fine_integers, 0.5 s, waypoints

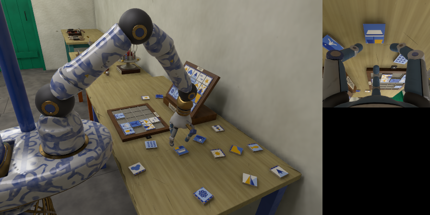R 520 -8 58, -1 16 -99, -88 46 8, 72, tips 0 -44 147, 38 22 147, -38 22 146. Base. Camera 91 -673 626, 40 79 -47, 90 -43 4
51950,-776,5771,-15823,26191,2105,7217,0,-4398,14674,3834,2236,14675,-3802,2193,14643,0,0,0

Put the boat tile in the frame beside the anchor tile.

52200,-1818,5064,-15878,26273,1954,7253,0,-4410,14675,3852,2213,14668,-3787,2186,14705,6,-5,1
